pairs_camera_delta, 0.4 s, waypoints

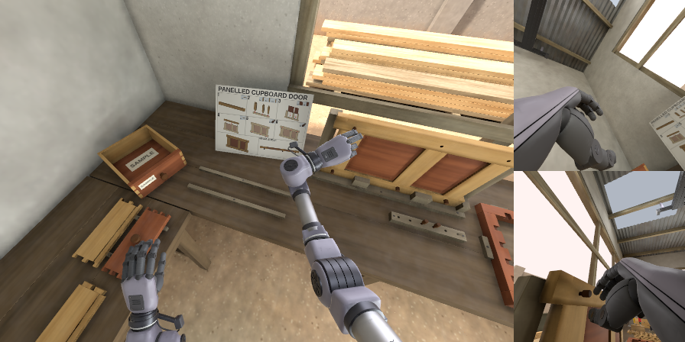R 305 -105 664, 77 -30 56, 46 -35 -82, 23, tips 14 28 124, 22 66 125, 5 65 125, -11 40 61, -27 39 55. L -271 220 557, -5 -69 72, 1 72 69, 62, tips 15 -8 124, 24 -85 125, 5 -86 125, -14 -86 122, -36 -86 109. Base. Head -3 54. Camera 752, 0 -59 -81

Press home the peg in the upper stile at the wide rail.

R: position x=+3 y=-11 z=+11 rotation rx=+0.1 ry=+0.0 rz=+0.0 grip=+1 thumb thumb_x=+0 thumb_y=-1 thumb_z=+0 index index_x=+0 index_y=-1 index_z=+1 middle middle_x=+0 middle_y=+1 middle_z=+0 ring ring_x=+0 ring_y=+0 ring_z=+5 little little_x=+0 little_y=-1 little_z=+4 | L: position x=+0 y=+0 z=+0 grip=-1 thumb thumb_x=+0 thumb_y=+0 thumb_z=+0 index index_x=+0 index_y=+0 index_z=+0 middle middle_x=+0 middle_y=+0 middle_z=+0 ring ring_x=+0 ring_y=+0 ring_z=+0 little little_x=+0 little_y=+0 little_z=+0 | base forward=+0 left=+0 turn_left=+0.0 | head pan=-0.2 tilt=+0.0
